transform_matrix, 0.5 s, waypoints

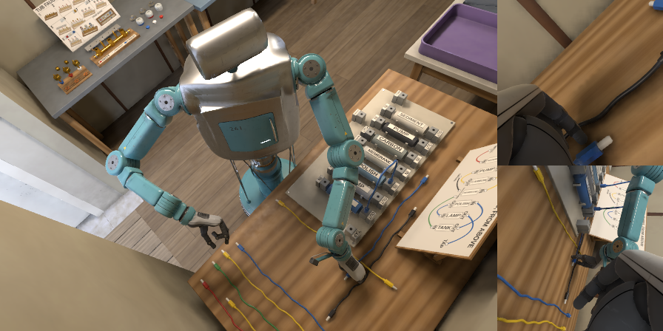R 501 -161 183, 70 12 -71, -17 99 0, 18, tips 15 24 124, 15 71 126, 7 44 74. L 632 266 15, 0 0 -100, -75 -67 0, 17, tips 15 -24 124, 15 -69 125, 6 -43 74. Base. Camera 756 113 1147, -48 -13 -87, 9 98 -20
right matrix: -0.697 -0.169 0.697 0.501 -0.121 0.986 0.118 -0.161 -0.707 -0.002 -0.707 0.183; gripper: 0.018; thumb: 0.015 0.024 0.124; index: 0.015 0.071 0.126; middle: 0.007 0.044 0.074
left matrix: 0.666 -0.746 -0.004 0.632 -0.746 -0.666 0.004 0.266 -0.005 0.000 -1.000 0.015; gripper: 0.017; thumb: 0.015 -0.024 0.124; index: 0.015 -0.069 0.125; middle: 0.006 -0.043 0.074
base: 0.000 0.000 0.000

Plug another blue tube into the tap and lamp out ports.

right matrix: -0.690 -0.168 0.704 0.501 -0.120 0.986 0.117 -0.161 -0.713 -0.003 -0.701 0.183; gripper: 0.019
left matrix: 0.607 -0.794 -0.002 0.631 -0.794 -0.607 0.004 0.265 -0.005 -0.001 -1.000 0.014; gripper: 0.007; thumb: 0.015 -0.030 0.124; index: 0.015 -0.063 0.125; middle: 0.006 -0.044 0.074
